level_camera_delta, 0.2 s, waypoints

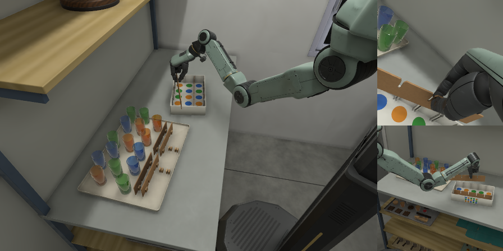R -49 670 1056, -8 100 1, -100 -8 4, 0, tips 20 49 148, 23 66 150, 8 54 76, -13 52 67. Base. Camera 817, 1 69 72, 100 -1 0

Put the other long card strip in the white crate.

R529513570501516500500t502509497i501491497m500499501r500500500 B500500500
